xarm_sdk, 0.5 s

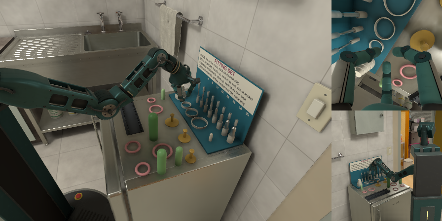R 507 468 118, 18 19 -96, -83 -49 -26, 28, tips 0 -22 152, 19 11 152, -19 11 153. Base. Camera 600 -256 588, -19 77 -61, 97 25 2
arm.set_servo_cartesian([507.4, 467.6, 118.3, -165.0, 4.1, -58.4])
arm.set_gripper_position(159)
arm.move_thumb(0.0, -22.1, 152.3)
arm.move_index(18.8, 10.9, 152.5)
arm.move_middle(-19.5, 11.2, 152.9)
base.move(0.0, 0.0, 0.0)

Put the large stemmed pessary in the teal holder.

arm.set_servo_cartesian([473.3, 398.3, 80.6, -174.2, 2.2, -64.5])
arm.set_gripper_position(160)
arm.move_thumb(0.0, -22.2, 152.3)
arm.move_index(18.7, 11.3, 152.4)
arm.move_middle(-19.9, 12.0, 152.8)
base.move(-0.1, 0.0, 0.0)
